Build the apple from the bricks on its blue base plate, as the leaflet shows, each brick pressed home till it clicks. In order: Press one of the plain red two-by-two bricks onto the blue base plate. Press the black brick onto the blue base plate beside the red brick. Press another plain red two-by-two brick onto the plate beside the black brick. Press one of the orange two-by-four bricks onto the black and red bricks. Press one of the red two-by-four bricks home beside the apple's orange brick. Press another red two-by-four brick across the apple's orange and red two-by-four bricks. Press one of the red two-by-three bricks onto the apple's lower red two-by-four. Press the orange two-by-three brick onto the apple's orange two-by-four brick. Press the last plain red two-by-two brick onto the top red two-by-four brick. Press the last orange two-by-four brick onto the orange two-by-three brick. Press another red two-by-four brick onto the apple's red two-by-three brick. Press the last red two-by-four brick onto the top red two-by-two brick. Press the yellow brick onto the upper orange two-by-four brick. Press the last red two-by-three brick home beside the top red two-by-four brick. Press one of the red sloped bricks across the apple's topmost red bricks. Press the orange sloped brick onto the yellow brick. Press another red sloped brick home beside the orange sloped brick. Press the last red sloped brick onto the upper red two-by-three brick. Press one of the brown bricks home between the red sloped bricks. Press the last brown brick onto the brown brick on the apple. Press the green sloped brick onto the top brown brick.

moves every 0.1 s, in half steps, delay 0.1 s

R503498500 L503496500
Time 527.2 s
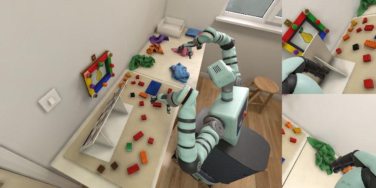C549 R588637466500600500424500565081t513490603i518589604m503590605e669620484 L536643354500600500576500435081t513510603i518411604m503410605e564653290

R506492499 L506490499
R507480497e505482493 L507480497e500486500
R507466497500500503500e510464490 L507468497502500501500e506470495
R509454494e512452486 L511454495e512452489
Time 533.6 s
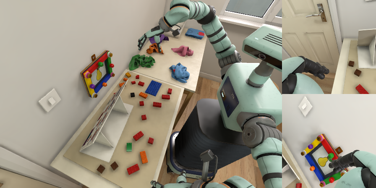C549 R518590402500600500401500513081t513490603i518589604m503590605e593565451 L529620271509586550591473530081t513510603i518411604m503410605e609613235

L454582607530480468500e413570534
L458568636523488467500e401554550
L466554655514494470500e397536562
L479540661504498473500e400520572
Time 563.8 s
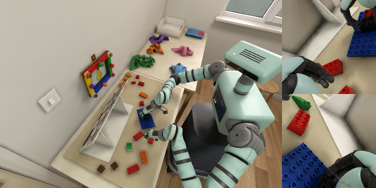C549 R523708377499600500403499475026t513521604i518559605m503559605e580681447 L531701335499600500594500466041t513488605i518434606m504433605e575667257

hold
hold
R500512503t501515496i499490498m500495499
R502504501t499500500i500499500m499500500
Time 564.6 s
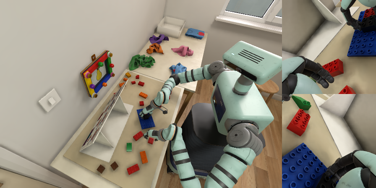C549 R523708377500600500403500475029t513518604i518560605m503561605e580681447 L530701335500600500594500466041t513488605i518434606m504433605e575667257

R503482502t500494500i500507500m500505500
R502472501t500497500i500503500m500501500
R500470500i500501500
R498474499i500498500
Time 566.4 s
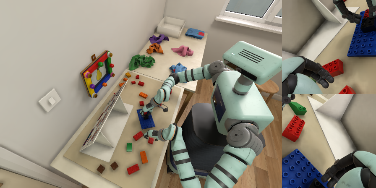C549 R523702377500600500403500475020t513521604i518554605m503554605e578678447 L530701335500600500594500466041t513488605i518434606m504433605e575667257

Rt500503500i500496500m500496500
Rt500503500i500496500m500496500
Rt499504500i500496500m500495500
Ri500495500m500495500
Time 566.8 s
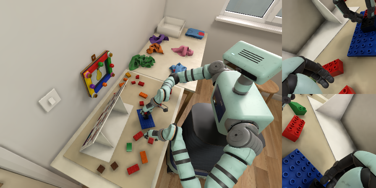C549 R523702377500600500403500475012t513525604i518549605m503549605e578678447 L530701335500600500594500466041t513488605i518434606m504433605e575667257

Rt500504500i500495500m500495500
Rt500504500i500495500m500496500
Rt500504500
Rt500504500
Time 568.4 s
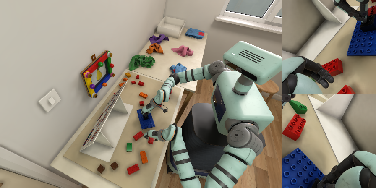C549 R523703377500600500403500475000t511540602i518538604m502539604e578679447 L531702335500600500594500466041t513488605i518434606m504433605e575668257

R502482536499484502500t503488502i500513502m501514502 L503526502501500498500
R501484557499476502500t501473502i502523502m500522502 L502520504
R501484572500470500500t501473503i501522502m500520502 L502512504t500497500i500503500m500503500
R500488576501466498500t500480501i500519500m501515500 L502506501t500492500i500509500m500509500
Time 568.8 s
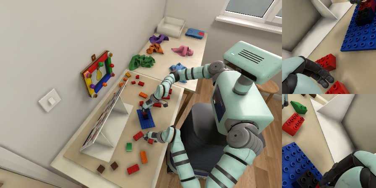C549 R523700384499600500406499465005t512532603i518548605m502550605e580677455 L530708336501600500594500466041t513488605i518434606m504433605e577671257

R499490578500466500500m501509500 Lt500488500i500512500m500512500
R499492578498466499500t501497500i499504499 Lt500498500i500502500m500501500
R500496576500466500500 L503492502t500491498i500505498m500502499
R500500576500466500500 L500478510499496502500t501483495i500510497m500503498
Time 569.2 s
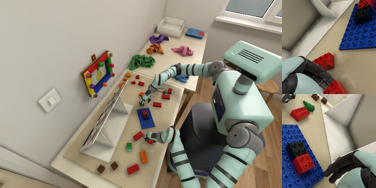C549 R522698399500600500417500444040t512513604i518566606m503565606e587673470 L530709336501600500594499466028t513482605i518441606m504441606e578672257

R499504578501466498500 L498462520499490502500t502478494i499514496m500507498
R500508576501466498500 L496462541500480500500t502480494m500507498
R501508572500468500500 L493468559500470500500t502480494i499515496m500508498
R500506559500474500500 L490476566500466500500
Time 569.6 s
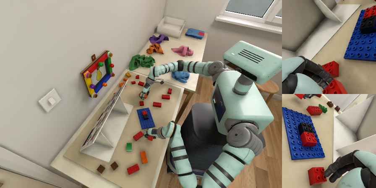C549 R522699418500600500437500423041t513512605i518566605m503566606e594670478 L530703341500600500596500474026t513480604i517441605m503440605e572672263

R501504540500482500500 L490480569500466500500
R502500518 L492484567502466501500t502479494
R502498504502498501500 L493486566502466501500
L491488565500466500500
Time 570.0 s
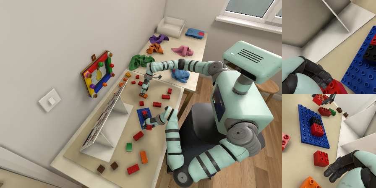C549 R522701428500600499448499415041t513512605i518566605m503566606e596669481 L527699356500600500600500500026t513480604i517442605m503441605e561674284

L492494560499468502500
L494506543500478503500
L498514523502488501500
L501508508
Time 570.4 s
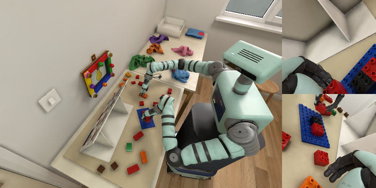C549 R522701428500600500448500414041t513512605i518566605m503566606e596669481 L525699368500600499598500520026t513480604i517442605m503441605e555673301

L503500500500498500500
hold
hold
hold
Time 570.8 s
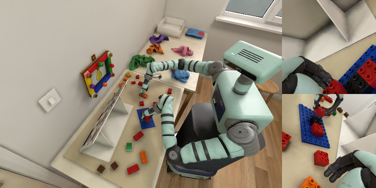C549 R522701428500600500448500414041t513512605i518566605m503566606e596669481 L525701370500600500597500524026t513480604i517442605m503441605e556673303

hold
R502498497
R501498496 L503496495
hold
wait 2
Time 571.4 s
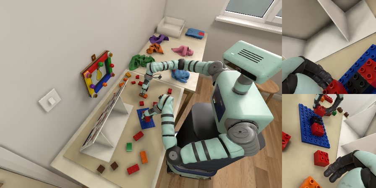C549 R522701427500600500448500414041t513512605i518566605m503566606e596669481 L525701370500600500597500524026t513480604i517442605m503441605e556674303

L503504500
L504512501
L503518500
L503520500
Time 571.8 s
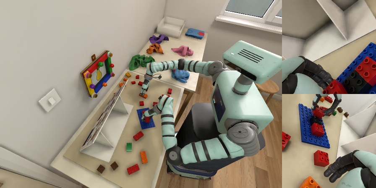C549 R522701427500600500448500414041t513512605i518566605m503566606e596669481 L525702370500600500597500524026t513480604i517442605m503441605e556674303

L503516500
L503510500
L501508498
L502510497
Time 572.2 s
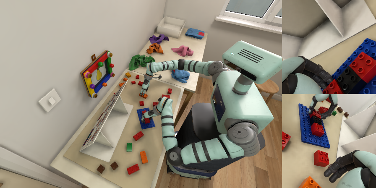C549 R522701427500600500448500414041t513512605i518566605m503566606e596669481 L525707370500600500597500524026t513480604i517442605m503441605e557676303

L502512497
L501514498
L501510498
hold
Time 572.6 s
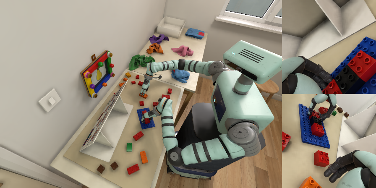C549 R522701427500600500448500414041t513512605i518566605m503566606e596669480 L525708370500600500597500524026t513480604i517442605m503441605e558677303

hold
R501508498 L502506497t501489497i500507498m500503499
R500520497 L502504497t501500500i500500501m500501500
R500526497501498498500 L502502497t500501500i500499500m500499500
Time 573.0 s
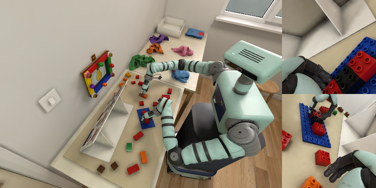C549 R522703427500600500448500414041t513512605i518566605m503566606e596669480 L525708370500600500597500524027t513480604i517441605m503441605e558677303

R501526498 L504500498t500501500i500498500m500498500
R502518497 L504498498t500501500i500497500m500497500
R502510497t500504500i500497500m500496500 L503492500t500503500i500497500m500497500
R501504498t500510500i500491500m500491500 L501472498t500507500i500493500m500495500
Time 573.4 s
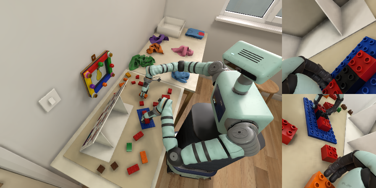C549 R522708427501600500449500414041t513512605i518566605m503566606e597672479 L525708370500600500597500524031t513483604i517439605m503439605e558677303

R503502500t500508500i500492500m500492500 L501452496t500506500
R503498500t500507499i500496499m500497499 L500454490500508500500t500503500i500496500
R502492497500502500500t501514497i500493498m500496498 L495468482500520500500i500499500
R501474488500506500500t502521493i499488496m501494497 L490482476500528500500
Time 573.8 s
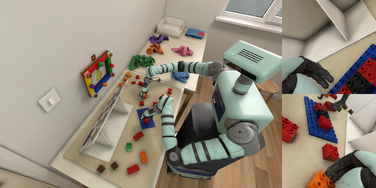C549 R522709427501600500449500414029t513519605i518560605m503560606e597673479 L524700369500600500598500520042t513488604i517433605m503434605e556674302

R502458477500512500500t502521494i499487497 L489490470500532500500
R502456455500522500500i499486497m501492498e484494491 L489494468500536500500
R503462436500530500500i500486496 L486494468500538500500
R502474428500534500500m500492498 L486496468500536500500
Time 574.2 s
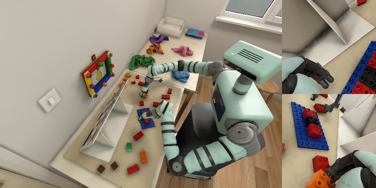C549 R522701420501600500438500421026t513521604i517559605m504560605e595671479 L521698363500600500600500494041t513488604i517433605m503434605e557673291

R501486430499534502500t502520494 L486496468500536500500
R502492431499534502500 L488498469500536500500
R502494431500536500500 L488498469502536501500
R502494431500536500500 L486500468502536501500
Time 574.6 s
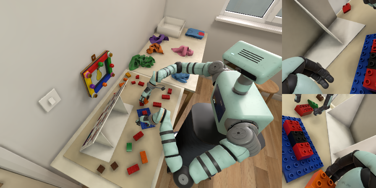C549 R522699406500600500422500438026t513520604i518559605m504560605e589671473 L518698357500600499595500470041t513488604i517433605m503434605e561671279

R504494429500536500500 L486502468500536500500
R502496431500534500500e465516436 L486502471500538500500
R503498433499532502500 L486502471500538500500
R502500448499528502500 L489504470500536497500
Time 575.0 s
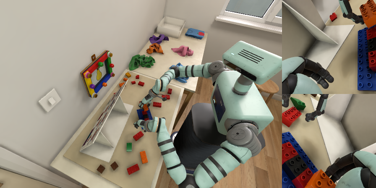C549 R522699389501600500407501464026t513520604i518559605m504559605e581673461 L514699349500600500581500442041t513488604i517433605m503434605e565668270

R503500465500520500500 L488504472500534500500
R503500482500510500500 L491504479500528500500
L493502485500520500500
L497498493
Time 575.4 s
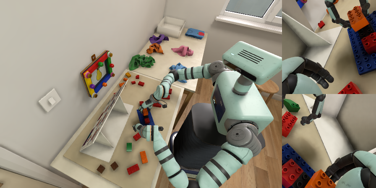C549 R522699382500600500403500476026t513520604i518559605m504559605e577675452 L511701343501600500565500424041t513488604i517433605m503434605e567667265

hold
hold
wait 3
R502498504 L502498504
hold
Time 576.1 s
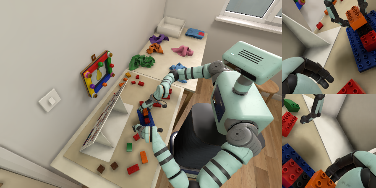C549 R522699382500600500403500476026t513520604i518559605m504559605e578675452 L511701343500600500564500423041t513488604i517433605m503434605e567666265

hold
hold
R503502502
R505508503501500498500
R503510502
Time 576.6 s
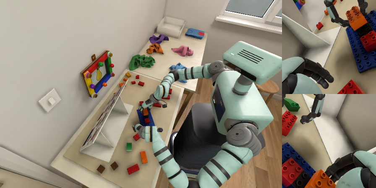C549 R522700383500600500403500476026t513520604i518559605m504559605e578675453 L511701343500600500564500423041t513488604i517433605m503434605e567666265

R502508501
R502508501
R503508500
R504512501
